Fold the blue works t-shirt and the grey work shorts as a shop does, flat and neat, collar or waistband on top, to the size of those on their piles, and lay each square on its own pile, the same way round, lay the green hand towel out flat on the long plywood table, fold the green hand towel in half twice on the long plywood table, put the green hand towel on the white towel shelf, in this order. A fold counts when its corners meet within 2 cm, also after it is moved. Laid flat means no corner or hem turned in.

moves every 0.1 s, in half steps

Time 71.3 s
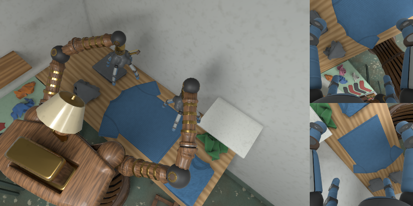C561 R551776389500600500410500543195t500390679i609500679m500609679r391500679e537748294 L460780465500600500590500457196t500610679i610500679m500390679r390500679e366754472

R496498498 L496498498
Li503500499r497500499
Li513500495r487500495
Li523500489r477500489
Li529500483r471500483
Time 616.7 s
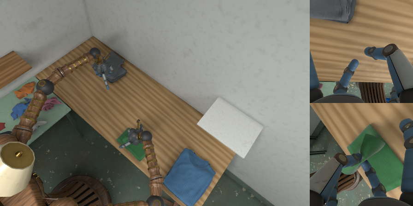C561 R474893394459585534566553446003t500489680i616500677m500511678r384500677e515827266 L414869521514599504596486524028t500524679i646500657m500477678r354500658e331804443

R530528472510500511500
R530530472509500510500m500459466
R527530473509500510500
R527532473509500510500
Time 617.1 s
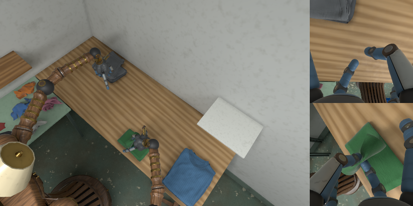C561 R481899389452578540561562451003t500488680i616500677m500511678r384500677e513838256 L414869521514599504596486524028t500524679i646500657m500477678r354500658e331804443

R526536474509500510500
R524536476509500510500
R524536476509502510500
R526536474509502510500
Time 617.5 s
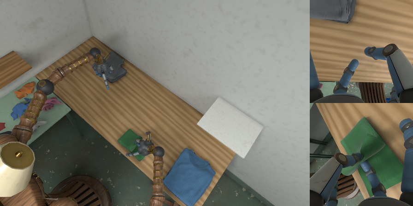C561 R487907384446571545555570455003t500488680i616500677m500510678r384500677e510850248 L414869521514599504596486524028t500524679i646500657m500477678r354500658e331804443

R526536474508500508500
R523534477506500507500
R520528480504500506500
R515522485503500503500
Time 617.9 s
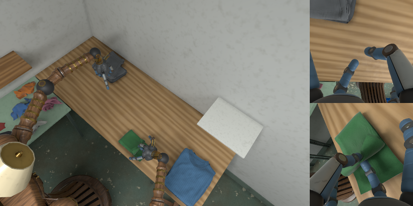C561 R492915379442565548550576458003t500488680i616500677m500510678r384500677e506858244 L414869521514599504596486524028t500524679i646500657m500477678r354500658e331804443

R509514489
R505506493502500501500
R502502496
hold
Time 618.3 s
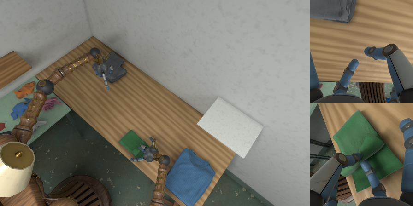C561 R494917378441564549550577459003t500488680i616500677m500510678r384500677e505860243 L414869521514599504596486524028t500524679i646500657m500477678r354500658e331804443

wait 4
R498498499
hold
hold
hold
R499500497
R502502495
R503502493
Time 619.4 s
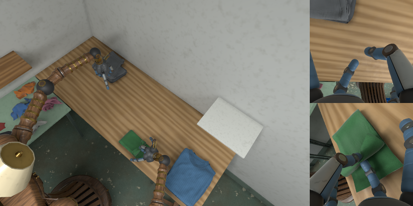C561 R494918377441564549550576459003t500488680i616500677m500510678r384500677e505860243 L414869521514599504596486524028t500524679i646500657m500477678r354500658e331804443

R506504492
R507506490
R507506490
R507506490
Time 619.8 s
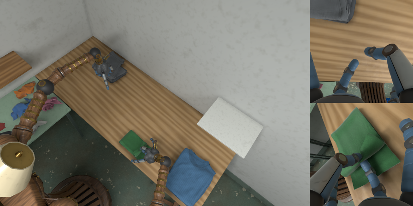C561 R496919376441564549550577459003t500488680i616500677m500510678r384500677e504860242 L414869521514599504596486524028t500524679i646500657m500477678r354500658e331804443

R506506492
R504504495
R502502496
R502502496
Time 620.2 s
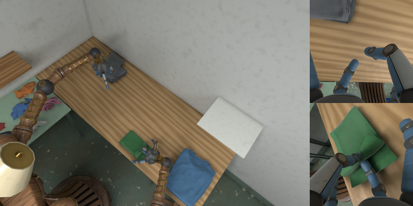C561 R497921375441564549550577459003t500488680i616500677m500510678r384500677e504861242 L414869521514599504596486524028t500524679i646500657m500477678r354500658e331804443

hold
hold
hold
R497496501t500529478i503500499m500464471r497500499
R496494500t500513489i514500492m500483487r486500492
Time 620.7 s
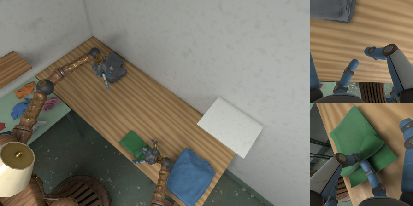C561 R498921375441564549550577459003t500488680i617500677m500510678r383500677e504861242 L414869521514599504596486524028t500524679i646500657m500477678r354500658e331804443

R496494500t500492497i520500488m500507498r480500488
R496494500t500487499i525500483m500517502r475500483
R495494502t500486500i518500487m500519503r482500487
R495494502t500491501
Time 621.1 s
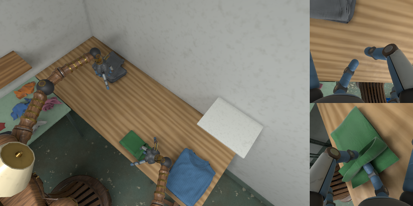C561 R497920375441564549550577459029t500475678i643500660m500523678r357500660e504861242 L414869521514599504596486524028t500524679i646500657m500477678r354500658e331804443

R495494502t500498500m500505501
R497494501t500501500
R497494501
R496494500m500500501
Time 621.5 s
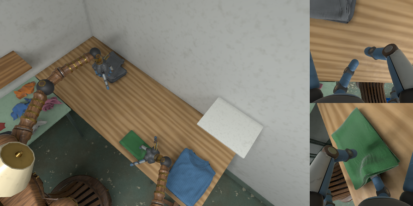C561 R496919376441564549550577459036t500473679i646500658m500528679r354500658e505860242 L414869521514599504596486524028t500524679i646500657m500477678r354500658e331804443

R495494502
R495494502m500499500
hold
hold
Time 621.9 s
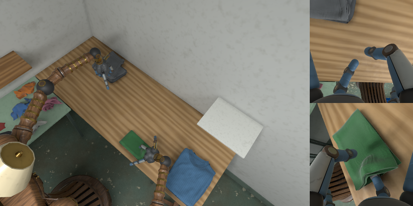C561 R496918376441564549550577459035t500473679i646500658m500528679r354500658e505860242 L414869521514599504596486524028t500524679i646500657m500477678r354500658e331804443

hold
R500498496
R502498495
R506498492
R509500489
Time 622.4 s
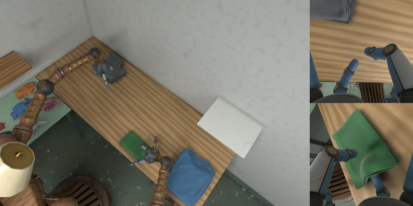C561 R497918375441564549550577459035t500473679i646500658m500528679r354500658e505860242 L414869521514599504596486524028t500524679i646500657m500477678r354500658e331804443

R513500486
R516498483
R521498481
R521498481
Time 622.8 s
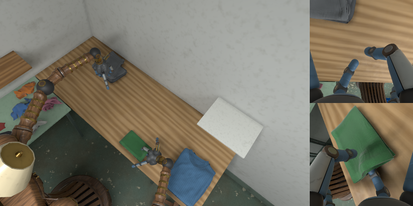C561 R501918372441564549550577459035t500473679i646500658m500528679r354500658e505860240 L414869521514599504596486524028t500524679i646500657m500477678r354500658e331804443

R520498480
R519496482
R515494487496500498500
R508492491495500496500
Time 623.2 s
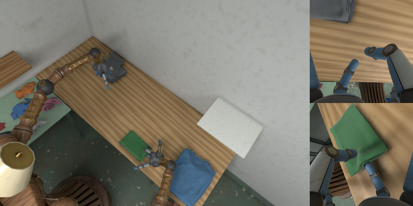C561 R505918368442565549550576459035t500473679i646500658m500528679r354500658e505858238 L414869521514599504596486524028t500524679i646500657m500477678r354500658e331804443

R505484493494500493500m500499500
R502478495493500490500
R500472496492498492500
R502468496494500493500
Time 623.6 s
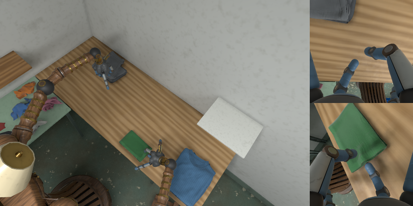C561 R506914367445570545554571455034t500473679i646500658m500527679r354500658e507853238 L414869521514599504596486524028t500524679i646500657m500477678r354500658e331804443

R501468498496500494500
R499474497496500494500
R498482499497500497500
R498488499
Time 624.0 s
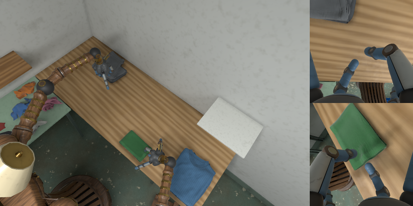C561 R507909367448574543557567453034t500473679i646500658m500527679r354500658e509847237 L414869521514599504596486524028t500524679i646500657m500477678r354500658e331804443

hold
R499496497
hold
R498498499
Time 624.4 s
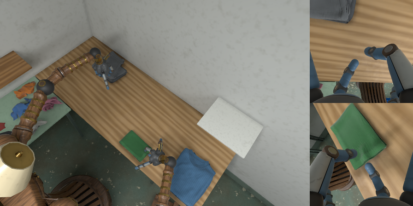C561 R507908367448574543557567453034t500473679i646500658m500527679r354500658e509847237 L414869521514599504596486524028t500524679i646500657m500477678r354500658e331804443

R497498501498500499500
R495498502
R492498503497500497500
R486500507496500494500
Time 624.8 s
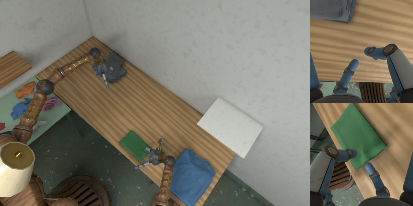C561 R506908368449575542558566452034t500473679i646500658m500527679r354500658e510846238 L414869521514599504596486524028t500524679i646500657m500477678r354500658e331804443

R480500511493500490500
R476502516490500487500
R474504519488500484500
R474508519488500484500
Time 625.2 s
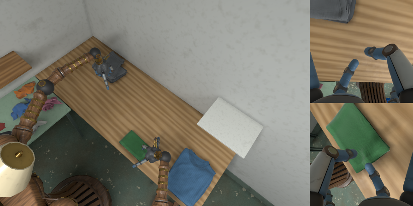C561 R502909371456582537563557448034t500473679i646500658m500527679r354500658e512840243 L414869521514599504596486524028t500524679i646500657m500477678r354500658e331804443

R478510516487500485500
R478516515487500485500
R481522513489500486500
R488526508493500490500
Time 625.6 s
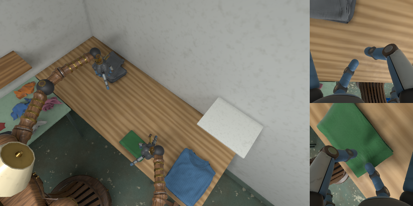C561 R498914374466590528569544443034t500473679i646500658m500527679r354500658e514834251 L414869521514599504596486524028t500524679i646500657m500477678r354500658e331804443

R494528504496500494500
R498526499497500497500
R496520498
R496512498
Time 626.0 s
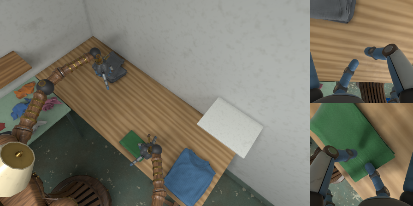C561 R497920375469591526570541442034t500473679i646500658m500527679r354500658e514835253 L414869521514599504596486524028t500524679i646500657m500477678r354500658e331804443

R499506497
hold
hold
R498500499
Rm500501500
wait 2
